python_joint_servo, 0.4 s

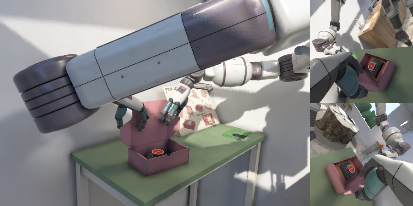R joints 65 52 -71 101 100 -52 -75, 630 -129 967, 31 14 -94, -24 97 7, 48, tips 20 23 153, 30 89 154, 6 93 155. L joints 67 40 -69 88 107 -66 -93, 662 70 964, 24 -23 -94, 54 84 -7, 49, tips 20 -22 153, 30 -90 155, 6 -92 155. Torso joints 565. Base. Camera -67 669 1267, 69 -69 -21, -70 -71 3
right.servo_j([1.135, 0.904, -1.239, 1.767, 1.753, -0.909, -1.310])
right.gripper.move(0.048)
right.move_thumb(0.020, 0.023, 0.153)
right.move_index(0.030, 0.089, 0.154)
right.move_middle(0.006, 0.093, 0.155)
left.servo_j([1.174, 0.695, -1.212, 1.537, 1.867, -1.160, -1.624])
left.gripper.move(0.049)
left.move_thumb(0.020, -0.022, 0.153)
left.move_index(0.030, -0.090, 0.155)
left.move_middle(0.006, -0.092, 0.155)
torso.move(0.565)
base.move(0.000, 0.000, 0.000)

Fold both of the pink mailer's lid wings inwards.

right.servo_j([1.072, 0.978, -1.233, 1.882, 1.604, -0.686, -1.035])
right.gripper.move(0.044)
right.move_thumb(0.021, 0.017, 0.153)
right.move_index(0.030, 0.081, 0.155)
right.move_middle(0.006, 0.082, 0.154)
left.servo_j([1.104, 0.782, -1.187, 1.657, 1.844, -0.941, -1.453])
left.gripper.move(0.041)
left.move_thumb(0.021, -0.021, 0.153)
left.move_index(0.030, -0.078, 0.154)
left.move_middle(0.006, -0.082, 0.154)
